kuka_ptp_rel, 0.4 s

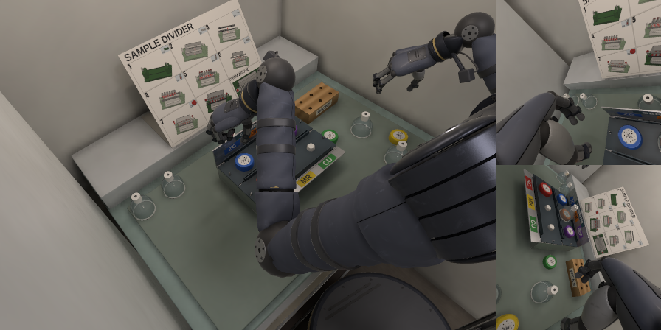R joints 4 14 0 119 35 -86 -50, 472 -208 221, 23 -14 -96, 54 84 1, 68, tips 15 6 124, 24 88 125, 6 88 125, -10 40 66, -21 39 59. L joints 22 19 -22 110 -10 -111 65, 519 268 249, 0 0 -100, -60 -80 0, 36, tips 15 -21 124, 24 -72 125, 6 -72 125, -10 -40 66, -21 -39 59. Torso joints 883. Base. Camera 18 456 836, 55 -24 -80, -48 -88 -6

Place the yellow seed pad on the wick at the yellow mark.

R: PTP_REL {A1 -5.99, A2 -1.45, A3 2.10, A4 -3.36, A5 -2.93, A6 7.50, A7 1.15}
R: GRIP(68.2)
L: PTP_REL {A1 -2.21, A2 4.41, A3 5.64, A4 -6.39, A5 4.15, A6 10.15, A7 -2.28}
L: GRIP(36.6)
